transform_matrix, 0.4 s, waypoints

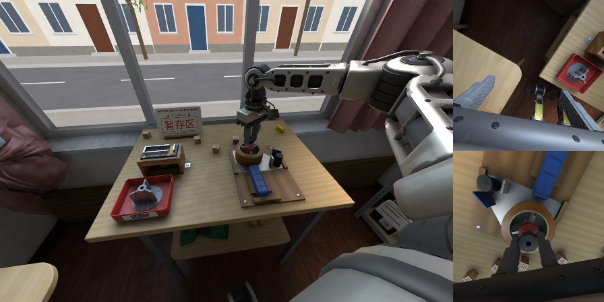R 489 -306 106, 0 -1 -100, -29 96 -1, 29. L 480 302 272, 0 0 -100, 0 -100 0, 110. Base. Head -25 40. Camera 117 -36 426, 70 -32 -64, -42 -91 0
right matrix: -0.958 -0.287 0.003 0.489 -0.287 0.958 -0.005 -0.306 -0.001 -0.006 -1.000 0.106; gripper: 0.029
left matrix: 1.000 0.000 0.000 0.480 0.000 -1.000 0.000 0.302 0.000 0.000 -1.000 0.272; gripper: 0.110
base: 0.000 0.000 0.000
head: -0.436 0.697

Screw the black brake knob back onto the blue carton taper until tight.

right matrix: -0.958 -0.286 0.002 0.489 -0.286 0.958 -0.005 -0.305 -0.001 -0.006 -1.000 0.099; gripper: 0.019
